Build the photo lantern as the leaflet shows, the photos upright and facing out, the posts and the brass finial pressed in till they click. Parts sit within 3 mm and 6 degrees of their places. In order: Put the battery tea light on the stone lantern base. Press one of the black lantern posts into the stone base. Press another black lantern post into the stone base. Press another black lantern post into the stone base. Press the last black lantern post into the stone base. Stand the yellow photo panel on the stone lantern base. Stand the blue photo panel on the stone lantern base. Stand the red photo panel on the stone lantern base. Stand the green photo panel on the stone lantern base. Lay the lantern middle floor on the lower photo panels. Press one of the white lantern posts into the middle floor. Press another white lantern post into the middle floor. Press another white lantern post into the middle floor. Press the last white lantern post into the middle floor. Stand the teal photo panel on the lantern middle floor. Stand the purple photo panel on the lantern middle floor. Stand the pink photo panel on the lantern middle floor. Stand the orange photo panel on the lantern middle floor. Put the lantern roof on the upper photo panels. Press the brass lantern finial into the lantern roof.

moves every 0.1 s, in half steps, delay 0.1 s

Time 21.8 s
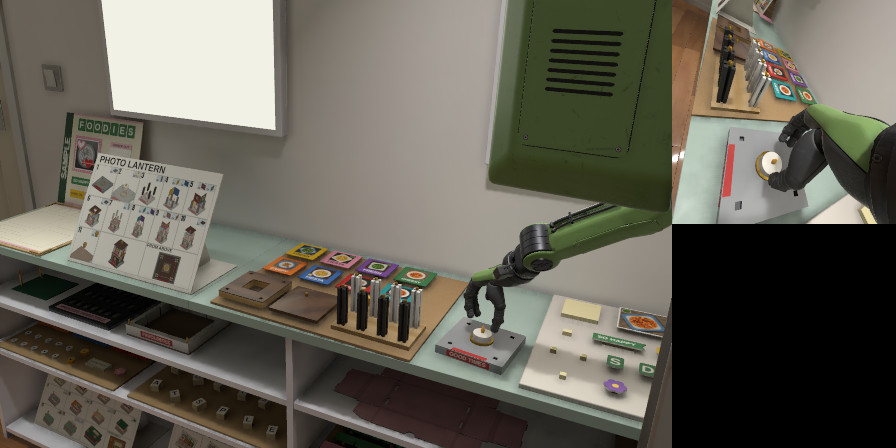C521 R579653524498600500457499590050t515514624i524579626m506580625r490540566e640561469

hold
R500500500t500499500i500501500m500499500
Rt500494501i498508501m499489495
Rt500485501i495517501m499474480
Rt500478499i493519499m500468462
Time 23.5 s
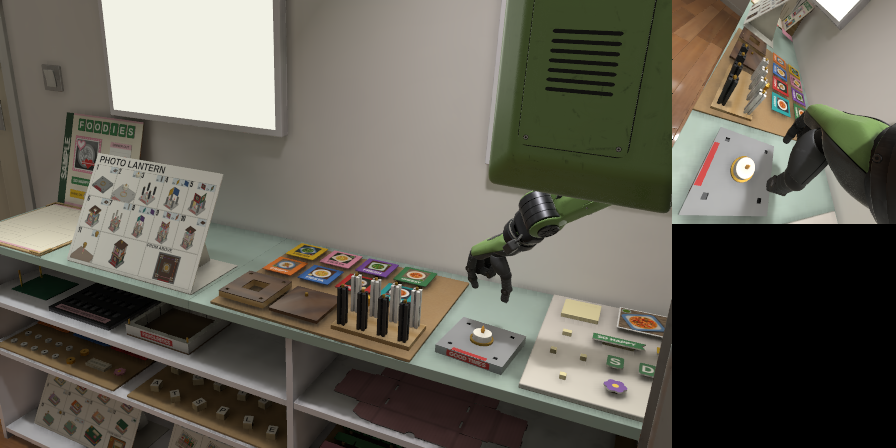C521 R581636528514598511435501576034t515512625i515578626m506544574r490540566e645542484

R500482502t500509500i500495500
R500494498500498498500t500509500i500495500
Rt500500499i500497499
Rt501504499i501490499m500500498r500500498
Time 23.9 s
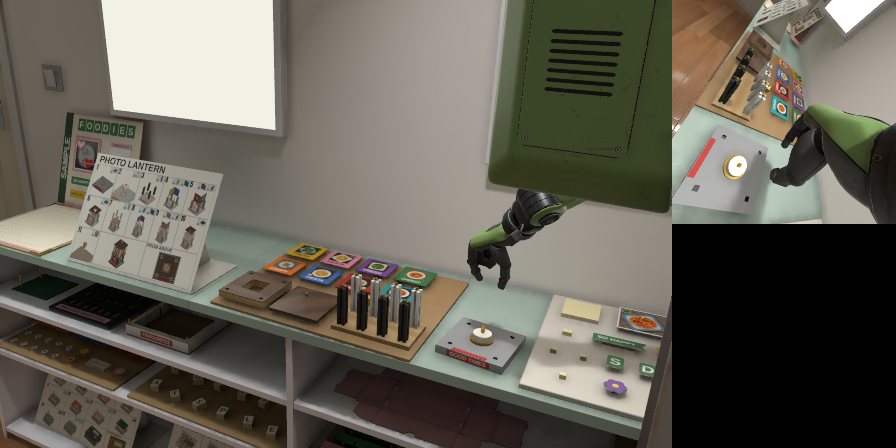C521 R581633528517598512433502574020t515522625i516570625m506544574r490540566e645539487

Rt500501500i499500500m500500501r500500501 B500500503
Rt501506500i500497500m500500499r500500499 B500500514
Rt500503500i499502500m500500501r500500501 B500500531
R498500500500498500500t500503499i500496499 B500500548
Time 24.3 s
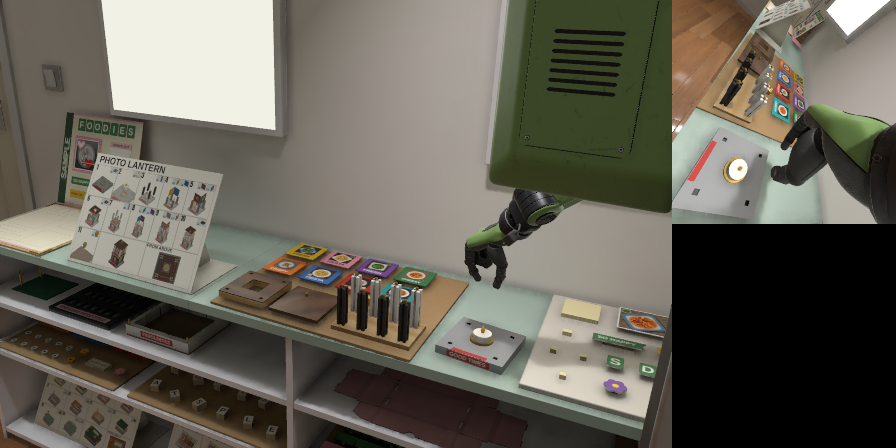C521 R576633528516598513430502571015t516525624i516567625m506544573r490540565e641539489

R496500500t499500500i499501500m500500501 B500500560
B500500566
B500500566
B500500559
